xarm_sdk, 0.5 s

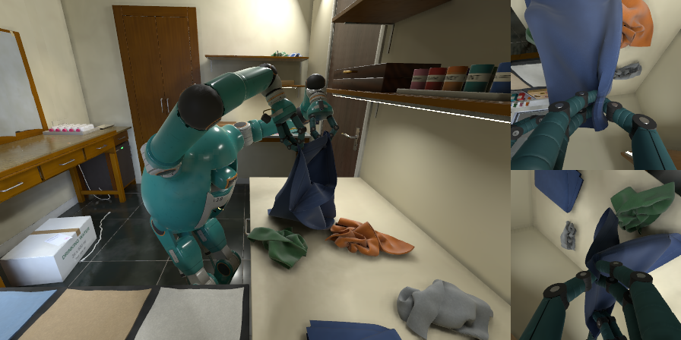R 460 -19 1165, 53 1 -85, -80 35 -49, 0, tips 0 -3 145, 12 8 145, -12 4 147. L 509 96 1163, 37 -52 -77, 89 44 13, 0, tips 0 12 145, 12 -2 147, -12 -3 146. Base. Camera 691 -694 1347, -46 81 -36, 86 50 1
right.set_servo_cartesian([460.2, -18.7, 1164.7, -149.7, 11.3, -107.3])
right.set_gripper_position(0)
right.move_thumb(0.0, -3.4, 144.9)
right.move_index(11.5, 8.0, 145.1)
right.move_middle(-11.5, 3.9, 146.9)
left.set_servo_cartesian([508.7, 96.5, 1163.3, 170.4, 38.9, 110.5])
left.set_gripper_position(0)
left.move_thumb(0.0, 11.9, 145.2)
left.move_index(11.5, -1.6, 147.0)
left.move_middle(-11.5, -2.8, 146.1)
base.move(0.0, 0.0, 0.0)

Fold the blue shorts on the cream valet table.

right.set_servo_cartesian([472.4, -34.6, 1221.4, -136.8, 7.8, -96.4])
right.move_thumb(0.0, 24.4, 126.0)
right.move_index(11.5, -9.7, 135.5)
right.move_middle(-11.5, -19.9, 133.3)
left.set_servo_cartesian([503.4, 85.7, 1220.8, 157.4, 48.7, 110.1])
left.move_thumb(0.0, -16.9, 128.3)
left.move_index(11.5, 21.8, 132.9)
left.move_middle(-11.5, 18.1, 134.1)
base.move(-0.1, 0.0, 0.0)
